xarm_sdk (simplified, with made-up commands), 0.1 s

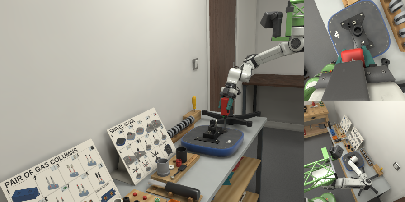R 703 326 222, 12 49 -86, 97 -24 0, 46. Base. Camera 156 1951 729, 54 -80 -25, -84 -54 -6
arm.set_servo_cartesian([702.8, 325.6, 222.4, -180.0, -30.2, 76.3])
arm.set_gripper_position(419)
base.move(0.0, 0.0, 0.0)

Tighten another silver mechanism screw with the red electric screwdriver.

arm.set_servo_cartesian([703.0, 325.8, 227.0, -180.0, -30.1, 76.3])
arm.set_gripper_position(331)
base.move(0.0, -0.1, 0.0)
